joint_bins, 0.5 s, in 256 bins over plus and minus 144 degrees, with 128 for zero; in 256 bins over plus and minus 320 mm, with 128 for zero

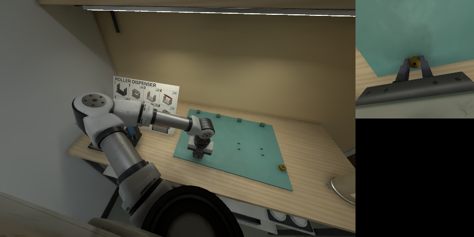R joints -63 105 105 139 91 68 -70, 557 -12 22, 0 0 -100, -6 -100 0, 27. Torso joints 672. Base. Head 14 46. Camera 248 19 604, 67 17 -72, 24 -97 0

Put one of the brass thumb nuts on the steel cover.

126 130 123 128 122 130 130 0 128 128 128 128 128 128
